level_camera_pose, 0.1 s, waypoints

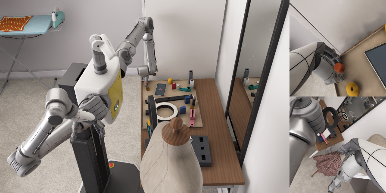R -280 944 846, -8 97 -21, 88 17 45, 104, tips 9 -10 133, 25 112 135, 7 113 135, -11 113 131. L -45 1494 1888, 0 100 0, 1 0 -100, 38, tips 14 -24 134, 26 -77 136, 7 -78 135, -11 -43 71. Base. Camera 1515, -2 65 76, 100 4 0
R430736462492597479588517545104t500500500i500500500m500500500r500500500 L489873722500600500501500400038t500500500i500500500m500500500r500500500 B500500500

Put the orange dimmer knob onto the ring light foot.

R430736462491597479588518545104 L489873722500600500501500400035t500498500i500502500m500502500
